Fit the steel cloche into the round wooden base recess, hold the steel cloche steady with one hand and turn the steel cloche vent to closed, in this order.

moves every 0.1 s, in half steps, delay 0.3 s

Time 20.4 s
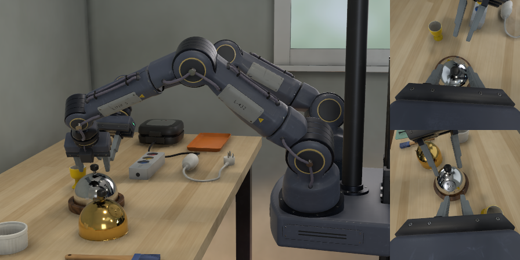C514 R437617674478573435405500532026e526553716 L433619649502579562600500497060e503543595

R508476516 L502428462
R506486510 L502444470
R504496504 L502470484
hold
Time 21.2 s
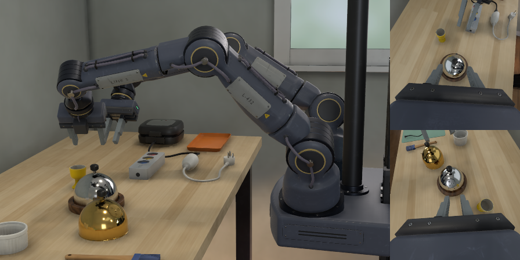C514 R439610679478573435405500532026e529550718 L433600639502579562600500497060e508538592

hold
hold
hold
hold
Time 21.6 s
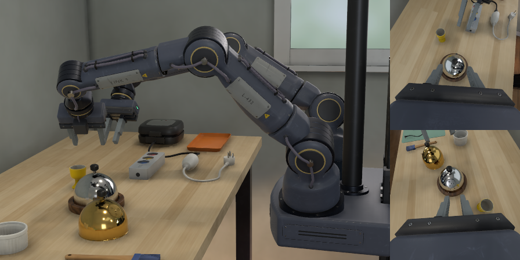C514 R439610679478573435405500532026e529550718 L433600639502579562600500497060e508538592

hold
hold
hold
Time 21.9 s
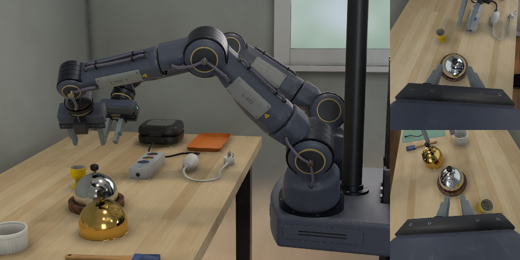C514 R439610679478573435405500532026e529550718 L433600639502579562600500497060e508538592

hold
hold
hold
hold
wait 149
done
